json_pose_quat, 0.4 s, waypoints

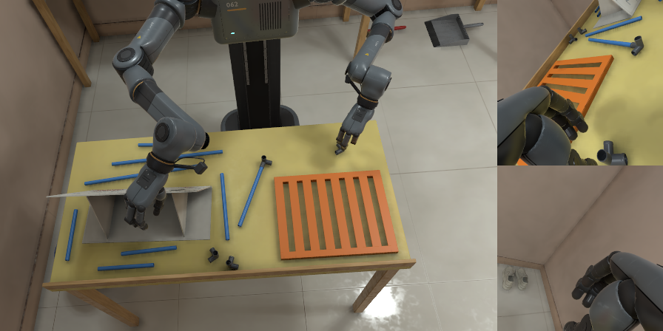R 776 -316 1131, 19 -19 -96, 71 -65 27, 29, tips 17 24 123, 26 70 125, 6 69 124, -13 40 67. L 437 267 870, -1 -2 -100, -79 61 0, 35, tips 17 -21 124, 26 -72 125, 6 -73 125, -13 -40 67. Base. Camera 1200 -51 2051, -51 -1 -86, 8 99 -6
{"right": {"position": [0.776, -0.316, 1.131], "rotation": [0.126, 0.908, 0.397, 0.047], "gripper": 0.029, "thumb": [0.017, 0.024, 0.123], "index": [0.026, 0.070, 0.125], "middle": [0.006, 0.069, 0.124], "ring": [-0.013, 0.040, 0.067]}, "left": {"position": [0.437, 0.267, 0.870], "rotation": [0.009, 0.440, -0.898, 0.005], "gripper": 0.035, "thumb": [0.017, -0.021, 0.124], "index": [0.026, -0.072, 0.125], "middle": [0.006, -0.073, 0.125], "ring": [-0.013, -0.040, 0.067]}, "base": [0.000, 0.000, 0.000]}

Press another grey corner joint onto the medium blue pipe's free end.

{"right": {"middle": [0.006, 0.070, 0.124]}, "left": {"position": [0.436, 0.266, 0.867], "rotation": [0.001, 0.435, -0.900, 0.001], "gripper": 0.034, "thumb": [0.017, -0.022, 0.124]}, "base": [0.000, 0.000, -0.001]}
